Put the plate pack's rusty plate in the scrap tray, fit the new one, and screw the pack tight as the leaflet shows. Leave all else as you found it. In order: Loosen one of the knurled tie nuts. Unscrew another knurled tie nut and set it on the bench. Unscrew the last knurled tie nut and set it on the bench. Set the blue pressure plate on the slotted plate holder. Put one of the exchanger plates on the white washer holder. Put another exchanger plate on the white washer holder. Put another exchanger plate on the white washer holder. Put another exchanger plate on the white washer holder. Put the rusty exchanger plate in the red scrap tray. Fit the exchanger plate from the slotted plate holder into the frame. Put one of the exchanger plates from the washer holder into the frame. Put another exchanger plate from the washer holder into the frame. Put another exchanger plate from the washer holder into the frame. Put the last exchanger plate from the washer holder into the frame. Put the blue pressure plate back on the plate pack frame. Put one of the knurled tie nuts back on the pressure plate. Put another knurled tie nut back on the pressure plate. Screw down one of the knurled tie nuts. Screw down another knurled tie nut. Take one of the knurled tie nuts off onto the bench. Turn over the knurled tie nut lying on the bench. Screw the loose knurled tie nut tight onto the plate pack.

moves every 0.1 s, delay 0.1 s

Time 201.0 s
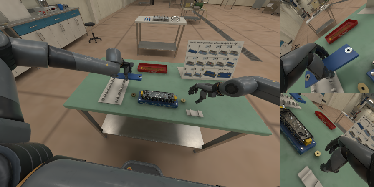C548 R582610340492600501482498598050t517514624i527580625m506580625r484581621e624539237 L481601384507600500483502402051t516489624i526421625m506421625r485421621e407520306

L543493470e515496508
L543496470e519497510
L542496471e522497511
L542496470e524497511
R500499498 L542495470e527497510
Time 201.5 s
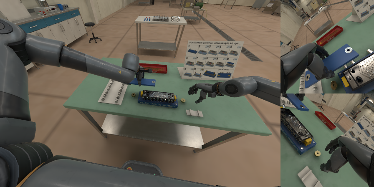C548 R582610340492600501482498598050t517514624i527580625m506580625r484581621e624539237 L504601368507600500483501402051t516489624i526421625m506421625r485421621e417519312

L542495470e529497510
L542495471e531497509
L540496472e532498508
L535499477e530501507
L527502486e526503506
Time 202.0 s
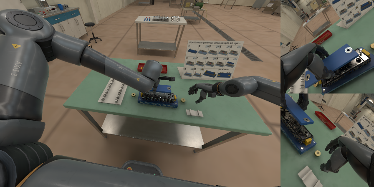C548 R582610340492600501482498598050t517514624i527580625m506580625r484581621e624539238 L525601354507600500482501402051t516489624i526421625m506421625r485421621e433519317

L517504493e518504504
L507502497e509501501
hold
hold
R499499499 L499495498
